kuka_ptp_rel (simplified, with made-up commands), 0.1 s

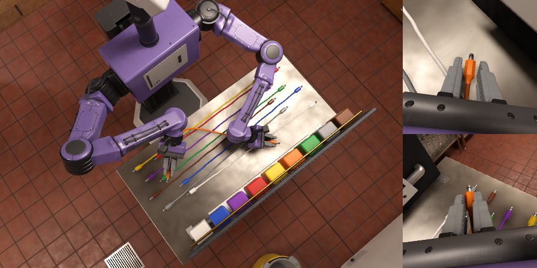R joints 131 41 58 136 20 137 83, 434 -243 196, 52 -63 -57, -77 -63 0, 15. L joints 76 28 83 94 -18 124 70, 601 183 20, 59 56 -57, 69 -72 0, 26. Torso joints 735. Base. Camera 596 -213 1345, -16 13 -98, 64 77 -1

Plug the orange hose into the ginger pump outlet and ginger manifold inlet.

R: GRIP(0.2)
L: GRIP(0.0)
